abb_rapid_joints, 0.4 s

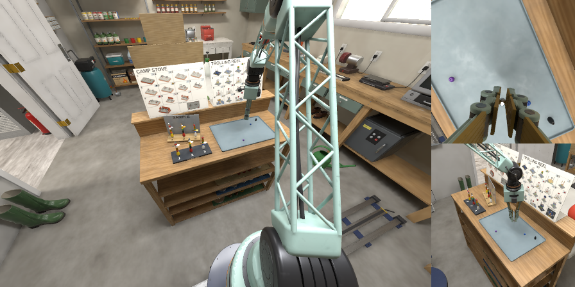R joints 23 44 89 -1 45 -79, 824 -343 983, 1 -2 -100, 83 -56 2, 10. Torso joints 150. Camera 57 182 1582, 67 -25 -70, -34 -94 0
MoveAbsJ [23.1,44.3,89.2,-0.9,45.5,-78.6], vmax, fine, tool0;
g_MoveTo 10.3;
Set_torso [149.6];

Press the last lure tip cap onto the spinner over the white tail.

MoveAbsJ [17.8,39.9,96.4,0.0,43.7,-59.7], vmax, fine, tool0;
g_MoveTo 0.0;
